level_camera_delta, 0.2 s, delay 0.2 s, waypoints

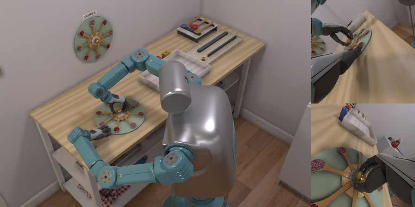R -225 1279 1308, 0 100 0, 93 0 37, 41, tips 15 19 124, 24 74 125, 6 75 126. L -320 1332 1111, 2 100 8, -43 8 -90, 30, tips 56 -104 74, 27 -143 96, 4 -154 102. Base. Camera 2120, -1 68 73, 100 2 0

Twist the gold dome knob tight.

R500501500500508500489t500506500i500497500m500493500 L499507497495501501486t500501500i500500499m501513512 B500500500
